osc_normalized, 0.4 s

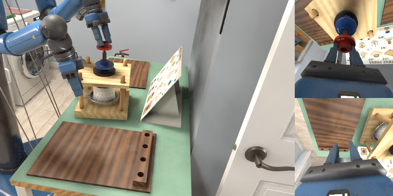R 378 -356 243, 26 3 -97, -15 99 0, 34. L 448 -82 331, 32 -27 -91, 64 77 0, 39. Base. Camera 529 -1092 664, 11 85 -51, 99 -8 9

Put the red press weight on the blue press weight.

[0.000, 0.000, 0.000, 0.000, 0.000, 0.000, 0.28, -0.001, -0.005, -0.164, 0.000, 0.000, 0.000, 1.00, 0.000, 0.000, 0.000]
